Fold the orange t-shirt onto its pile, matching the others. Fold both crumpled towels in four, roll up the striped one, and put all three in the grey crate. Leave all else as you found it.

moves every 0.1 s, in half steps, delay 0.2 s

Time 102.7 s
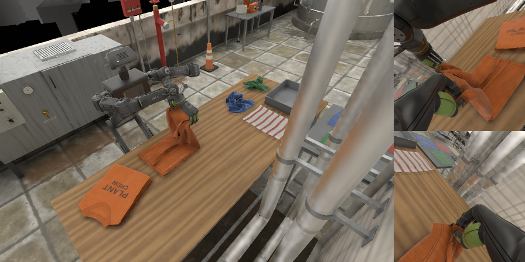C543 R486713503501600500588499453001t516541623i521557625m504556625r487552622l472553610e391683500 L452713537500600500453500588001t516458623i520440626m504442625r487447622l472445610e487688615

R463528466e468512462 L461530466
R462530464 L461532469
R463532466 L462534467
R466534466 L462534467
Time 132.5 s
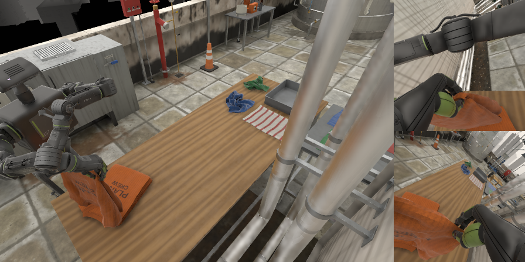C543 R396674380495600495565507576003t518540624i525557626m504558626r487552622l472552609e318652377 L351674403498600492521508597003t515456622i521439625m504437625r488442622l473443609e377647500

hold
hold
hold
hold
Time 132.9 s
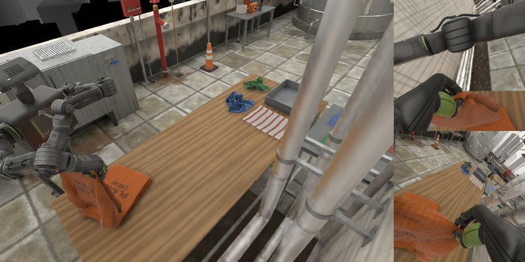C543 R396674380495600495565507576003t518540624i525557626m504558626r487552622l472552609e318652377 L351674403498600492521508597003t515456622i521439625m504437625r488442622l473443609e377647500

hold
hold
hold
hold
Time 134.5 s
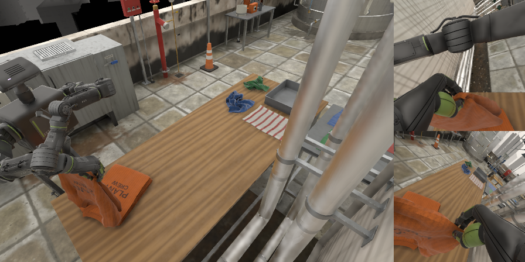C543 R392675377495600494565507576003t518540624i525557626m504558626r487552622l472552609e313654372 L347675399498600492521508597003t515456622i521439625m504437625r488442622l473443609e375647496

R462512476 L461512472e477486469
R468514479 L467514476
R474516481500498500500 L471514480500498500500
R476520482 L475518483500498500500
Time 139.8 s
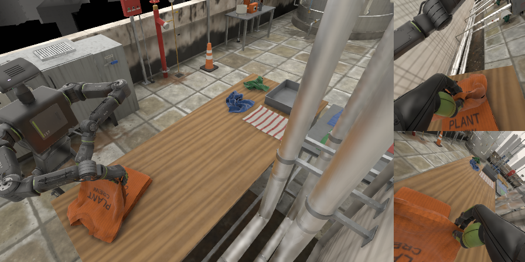C543 R399724408496600495563507577003t519540624i525557626m504558626r487552622l472552609e315681372 L353724429498600492520508598003t515456622i521439625m504437625r488441622l473443609e386665525

R514524535 L514526535
R512528536 L512526536
R512526536 L512526536
R514526535 L514526535
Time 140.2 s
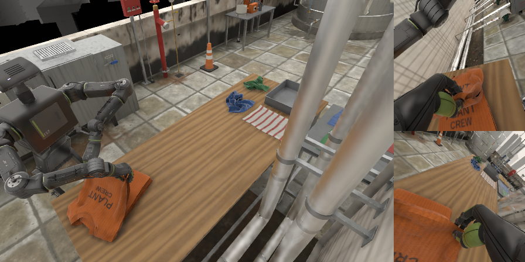C543 R402730416495600495563507577003t519540624i525557626m504558626r487552622l472552609e319683376 L356730436498600492520508598003t515456622i521439625m504437625r488441622l473443609e387669534

R515526533 L513526534
R513528534 L511528534
R511528534 L511528534
R511526533 L512528532
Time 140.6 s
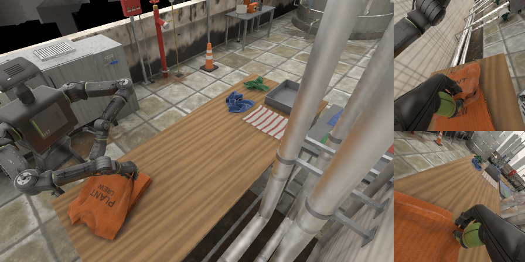C543 R406737423495600495563507577003t519540624i525557626m504558626r487552622l472552609e323686382 L360737444498600492520508598003t515456622i521439625m504437625r488441622l473443609e386673542

R512526532 L512528532
R512528532 L512528532
R512530532 L512528532e493508528
R512530530 L512530532e493506528
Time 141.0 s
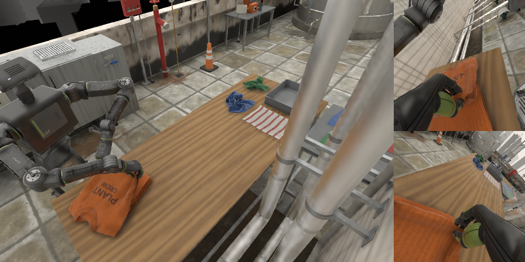C543 R409743430495600495563507577003t519540624i525557626m504558626r487552622l472552609e327690388 L363743451498600492520508598003t515456622i521439625m504437625r488441622l473443609e384676549

R512530530499500498500 L512532530e492512526
R512530530 L511532528e493510523
R510530531 L509532529
R509532529 L509530529498500501500
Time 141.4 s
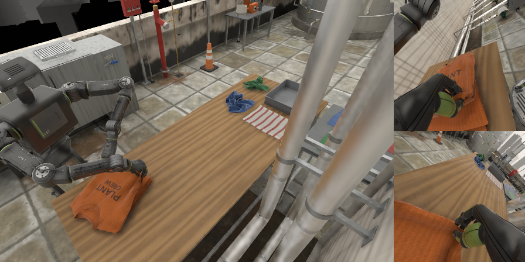C543 R412750437496600495563507577003t519540624i525557626m504558626r487552622l472552609e330693395 L366751458498600492520508598003t515456622i521439625m504437625r488441622l473443609e383678554

R509530524 L510530526
R507524521 L507526521
R504518514 L504518514
R501508506 L501508506
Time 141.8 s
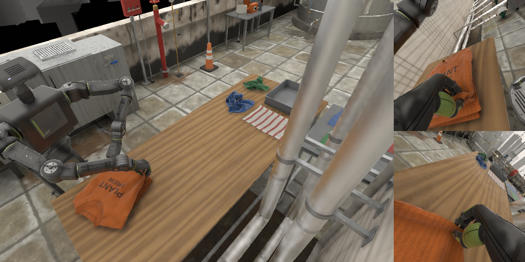C543 R415757443496600495563507577003t519540624i525557626m504558626r487552622l472552609e332696403 L369757464498600491520509598003t515456622i521439625m504437625r488441622l473443609e381680559

L498502501
hold
hold
hold
hold
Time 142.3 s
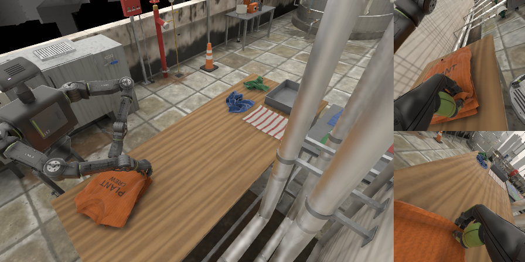C543 R415759444496600495563507577003t519540624i525557626m504558626r487552622l472552609e333697405 L369759465498600492520509598003t515456622i521439625m504437625r488441622l473443609e380681559

R497496497
L497498497
hold
R497498497 L495498498
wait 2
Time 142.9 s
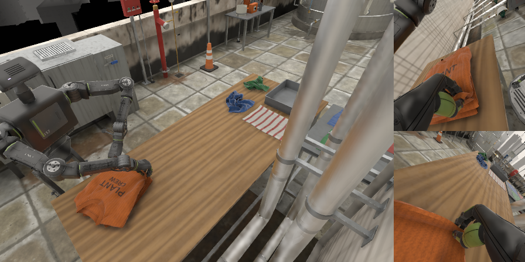C543 R415759444496600495563507577003t519540624i525557626m504558626r487552622l472552609e333697404 L369759464498600492520509598003t515456622i521439625m504437625r488441622l473443609e380681559

hold
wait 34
R496506502 L498508501
R497514503 L499516503
R499512503
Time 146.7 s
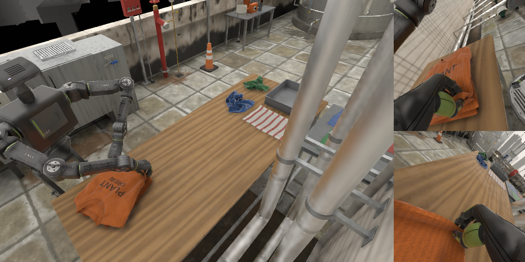C543 R415759443496600495563507577003t519540624i525557626m504558626r487552622l472552609e333697404 L369760464498600492520509598003t515456622i521439625m504437625r488441622l473443609e380681559

L496502500
R496498500
hold
hold
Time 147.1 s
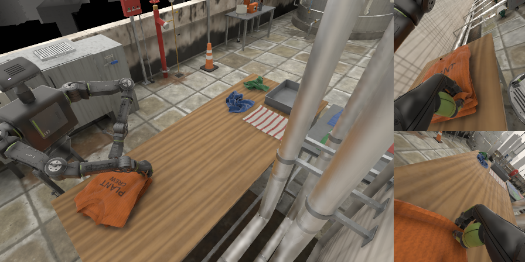C543 R415761444496600495563507577003t519540623i525557626m504558626r487552622l472552609e333698406 L369761465498600492520509598003t515456622i521439625m504437625r488441622l473443609e380682559

R497498499
hold
Rt500525488i495483493m500491496r501500500l500502500 Lt504481491i499515495m501508497r500502500l500499500
Rt498509495i496494497m500500498r500509501l498508501 Lt502496498i499505498m500501499r500495500l499492501
R497498499498500501500t497488500i497509499m500511499r500514500l499519501 Lt501516502i500492499m500492499r500489500l499488501
Rt497479501i498514499m500511499r500517500l501521500 Lt500524503i500487500m500489500r500491499l500487500
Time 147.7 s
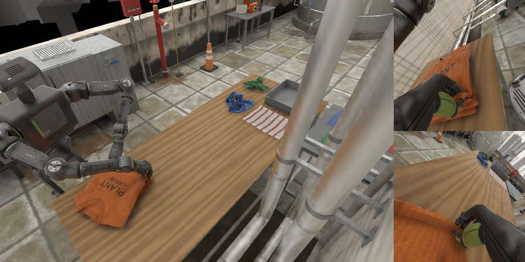C543 R415761444496600495563507577003t518540623i524558626m504559626r487552622l472553609e333698406 L369761465498600492520509598003t515457622i521439626m504437626r488441623l473442609e380682559

Rt498478502i499517500m500514500r501511499 Lt500524502i500486500m500489500r500490499l501491500
Rt499486501i499510500m500508500r500510500l502507499 Lt500513500i500492500m500495500r500493499l501492499
Rm500504500 L497498499t500503500i500498500r500495500
Rt500497500i500499500l500501500
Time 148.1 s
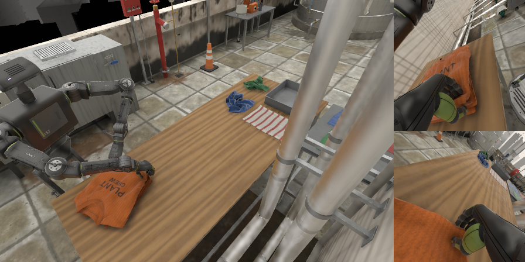C543 R415761444495600494563508577038t515520624i521573625m504573625r488570622l472575609e333697406 L369761465498600492520509598039t515480624i521426625m504426625r488428621l473427610e380682559

Ri500499500
Rt500499500
hold
Rt500501500
hold
Rt500501500
R496490500t500501500 L497490499
R496476502e505484496 L498478501
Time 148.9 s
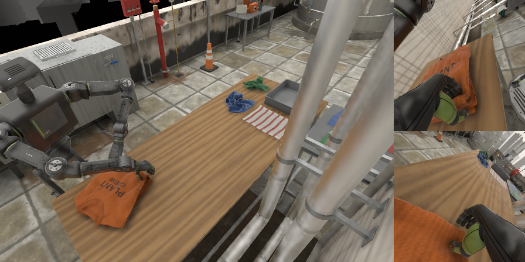C543 R415761444495600494563508577042t515518624i521574625m504575625r487575622l472577609e333698406 L369761465498600492520509598041t515481624i521425625m504425625r487425622l473423609e380682559

R498458501t500501500e505476491 L498462501
R498442501502500499500e505472487 L498446501
R496436502 L496436500
R494434496 L495434498
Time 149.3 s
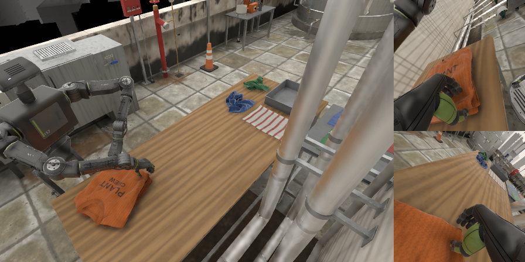C543 R415754444495600494563507577041t515519624i521574625m504575625r487575622l472577609e333693403 L369754465498600491520509598041t515481624i521425625m504425625r487425622l473423609e380678561

R493434494 L494434492e502464499
R493434490 L492436488
R493440490 L492444488
R493454490 L491456491502500499500
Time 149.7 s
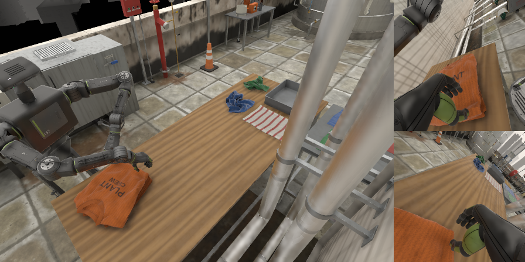C543 R415740443496600494563507577041t515519624i521574625m504575625r487575622l472577609e333686399 L369740464498600491519509598041t515481624i521425625m504425625r487425622l473423609e380671562

R492470493 L495470494
hold
R497496499
L497498499
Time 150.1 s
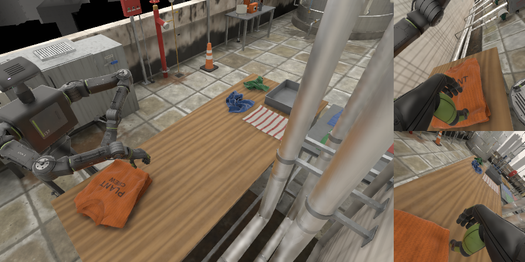C543 R414733442496600494563507577041t515519624i521574625m504575625r487575622l472577609e333684397 L368733463498600492519508598041t515481624i521425625m504425625r487425622l473423609e380668562

hold
R490498492 L492498488
R478498477502498499500 L483498473502502499500
R466500454 L473500451502504499500
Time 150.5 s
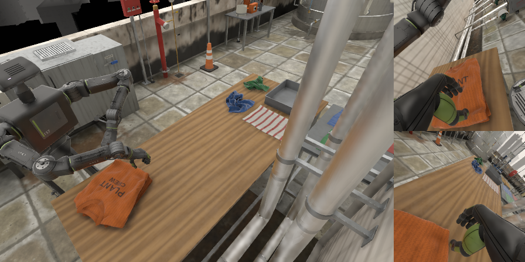C543 R414733441495600494563507577041t515519624i521574625m504575625r487575622l472577609e333684396 L368733462498600492519508598041t515481624i521425625m504425625r487425622l473423609e380668561

R455502435504496498500e459506435 L466502430504504498500
R448504425504494498500 L460504422504506498500
R448504425504494498500 L460504422504506498500e518498406
R450506430504496498500 L461506425504506498500e511498405
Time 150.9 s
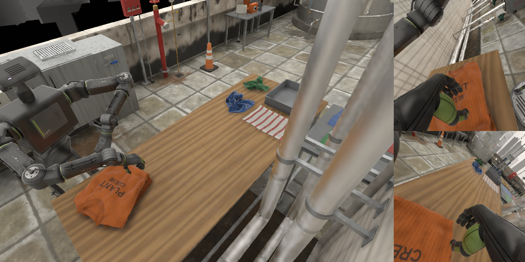C543 R406734431497600496561505579041t515519624i521574625m504575625r487575622l472577609e327685386 L362734451498600494522506597041t515481624i521425625m504425625r487425622l473423609e384668550

R453508431504496498500 L462508427504506498500e505500405
R455510431502496499500 L462508427504506498500
R456510432501496497500e455506464 L463508429503506497500
R458514433503496497500e456502467 L464514431
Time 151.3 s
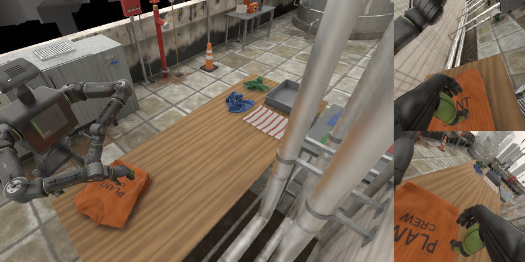C543 R396736415499600498559502581041t515519624i521574625m504575625r487575622l472577609e315688373 L354736434499600498527502596041t515481624i521425625m504425625r487425622l473423609e387668529

R461516434504496498500e459506473 L466518432502502499500
R464526435e462518480 L466526436
R467532438e466518485 L467532438
R468542440 L470542439
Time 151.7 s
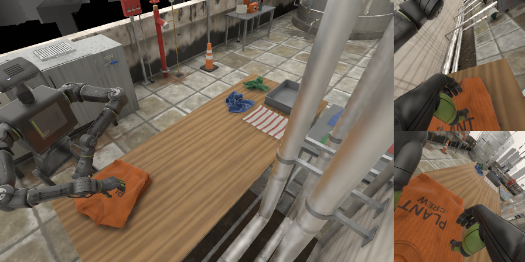C543 R387740398500600500556500583041t515519624i521574625m504575625r487575622l472577609e302690364 L346740416500600501530500595041t515481624i521425625m504425625r487425622l473423609e383671505

R470550439 L471550441
R476548447 L475548450
R482540460 L481538463e476552467
R487524477 L487522477e484546483
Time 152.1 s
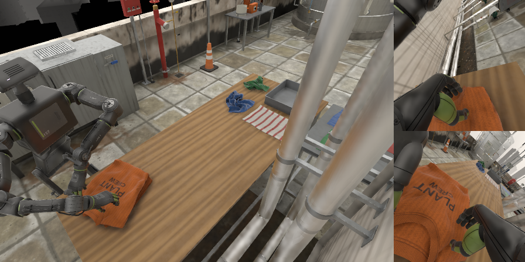C543 R381751384500600500556499583041t515519624i521574625m504575625r487575622l472577609e296695362 L340751403500600501530499595041t515481624i521425625m504425625r487425622l473423609e377679492

R495508494 L495508494
hold
hold
hold
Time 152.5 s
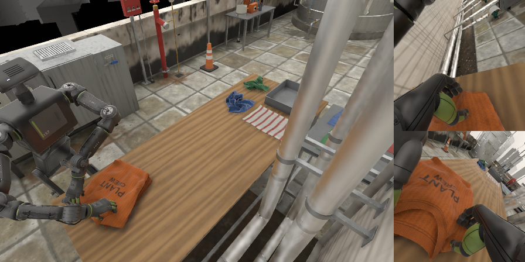C543 R380755381500600500556500583041t515519624i521574625m504575625r487575622l472577609e295696362 L339755400500600500530500595041t515481624i521425625m504425625r487425622l473423609e375685489

hold
hold
R500496504 L498498505
R501496506
L500498504
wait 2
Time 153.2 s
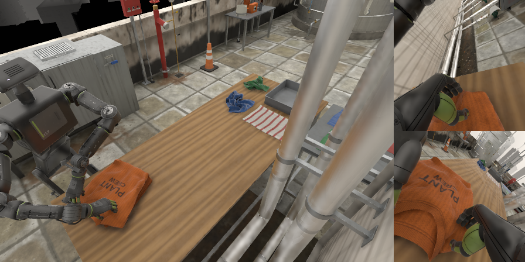C543 R380754381500600500556500583041t515519624i521574625m504575625r487575622l472577609e295696362 L339755400500600500530500595041t515481624i521425625m504425625r487425622l473423609e375685490

R499508503 L500506504
R500518504 L501516506e497524503
R503520505 L501520506e496538511
R503518505 L501518506e496534511
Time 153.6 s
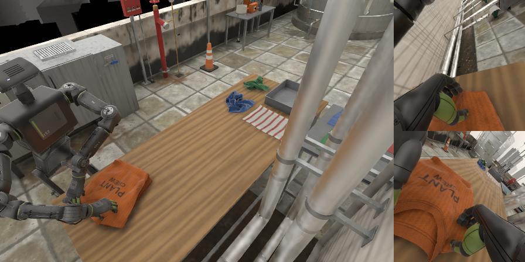C543 R380757382500600500556500583041t515519624i521574625m504575625r487575622l472577609e295697362 L339757400500600500530500595041t515481624i521425625m504425625r487425622l473423609e375687490

R500510504 L501512506e497516503
hold
hold
R499498503
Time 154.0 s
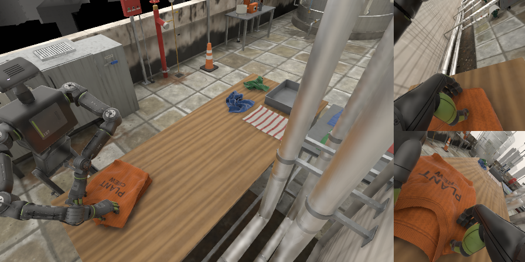C543 R380759382500600500556500583041t515519624i521574625m504575625r487575622l472577609e296698363 L339760401500600500530500595041t515481624i521425625m504425625r487425622l473423609e374692492

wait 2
R499500503 L499500503
R499504503 L499504503
R498508501 L497508503
R498508501 L497510503
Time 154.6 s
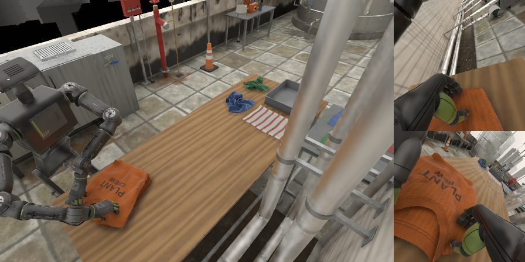C543 R381760382500600500556500583041t515519624i521574625m504575625r487575622l472577609e296699363 L339760401500600500530500595041t515481624i521425625m504425625r487425622l473423609e374692491

R499510503 L499510503
R499512503m500499500 L499508503
R499510503 L499508503
R497506503498500501500i501501501 L499506503
